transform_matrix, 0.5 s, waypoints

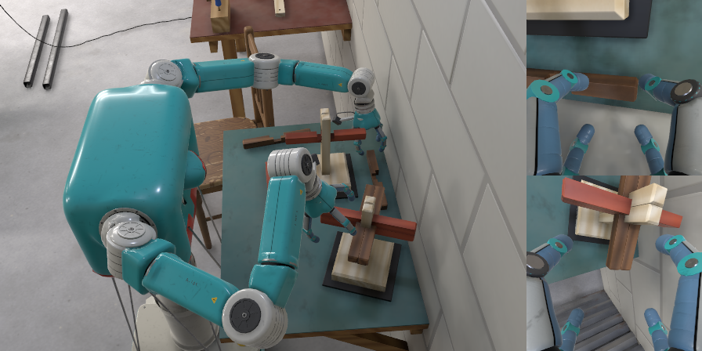R 467 -181 309, 40 10 -91, 59 -78 18, 105, tips 0 -59 123, 59 0 124, 0 59 123, -59 0 123. L 630 281 63, 14 -23 -96, -69 67 -26, 68, tips 0 41 123, 41 0 123, 0 -41 123, -41 0 123. Base. Camera 382 -905 1252, -5 67 -74, 100 -1 -8
right matrix: 0.695 0.594 0.405 0.467 0.615 -0.783 0.095 -0.181 0.373 0.183 -0.909 0.309; gripper: 0.105; thumb: 0.000 -0.059 0.123; index: 0.059 0.000 0.124; middle: 0.000 0.059 0.123; ring: -0.059 0.000 0.123
left matrix: -0.706 -0.693 0.144 0.630 -0.706 0.671 -0.228 0.281 0.061 -0.263 -0.963 0.063; gripper: 0.068; thumb: 0.000 0.041 0.123; index: 0.041 0.000 0.123; middle: 0.000 -0.041 0.123; ring: -0.041 0.000 0.123
base: 0.000 0.000 0.000

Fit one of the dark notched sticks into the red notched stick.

right matrix: 0.695 0.595 0.404 0.467 0.615 -0.783 0.095 -0.181 0.373 0.182 -0.910 0.309; index: 0.059 0.000 0.123
left matrix: -0.706 -0.693 0.143 0.635 -0.705 0.670 -0.232 0.276 0.065 -0.265 -0.962 0.034; gripper: 0.048; thumb: 0.000 0.031 0.123; index: 0.033 0.000 0.123; middle: 0.000 -0.030 0.124; ring: -0.032 0.000 0.123
